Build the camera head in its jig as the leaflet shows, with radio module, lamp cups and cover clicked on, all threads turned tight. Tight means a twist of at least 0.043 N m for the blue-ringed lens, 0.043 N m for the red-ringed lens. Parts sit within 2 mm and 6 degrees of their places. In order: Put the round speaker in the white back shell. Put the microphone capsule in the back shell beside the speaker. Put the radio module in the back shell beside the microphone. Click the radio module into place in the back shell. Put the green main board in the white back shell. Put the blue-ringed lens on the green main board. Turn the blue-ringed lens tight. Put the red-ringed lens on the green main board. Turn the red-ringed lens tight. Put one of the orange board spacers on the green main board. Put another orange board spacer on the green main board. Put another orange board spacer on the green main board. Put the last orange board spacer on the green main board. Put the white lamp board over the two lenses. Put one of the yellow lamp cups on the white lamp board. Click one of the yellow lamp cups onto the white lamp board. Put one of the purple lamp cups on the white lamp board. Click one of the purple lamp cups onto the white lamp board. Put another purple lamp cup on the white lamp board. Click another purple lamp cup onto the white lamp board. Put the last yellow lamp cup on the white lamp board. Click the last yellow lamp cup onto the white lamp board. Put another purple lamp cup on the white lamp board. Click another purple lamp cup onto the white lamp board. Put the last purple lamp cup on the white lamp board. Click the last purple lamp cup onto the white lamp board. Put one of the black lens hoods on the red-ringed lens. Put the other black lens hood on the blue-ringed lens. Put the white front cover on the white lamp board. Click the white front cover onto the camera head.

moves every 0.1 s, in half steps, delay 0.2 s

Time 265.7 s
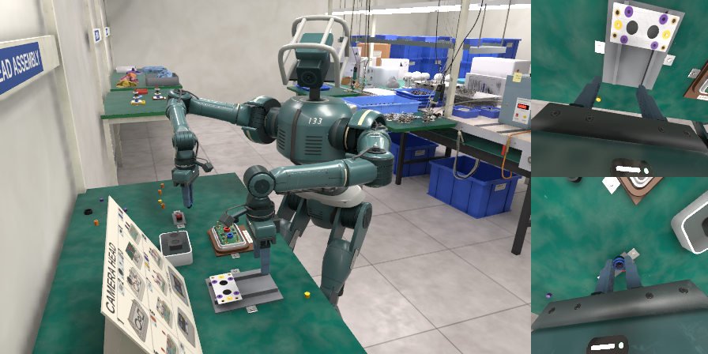C521 R437642551499600500488500401019e420570624 L498639457501600501474500596063e568584481

R562490439500422500500
R564492438499422498500
R562492439499422498500e526496424
R562494439500422500500
R562498439500422500500
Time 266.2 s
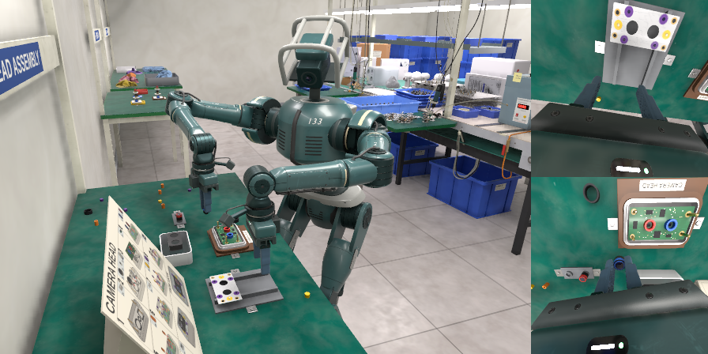C521 R454639535499600500557501418019e424568603 L498639457501600501474500596063e568585481

R557506442500424500500
R552514448500430500500
R541522458500442500500
R529530471500454500500
R514528486499466498500
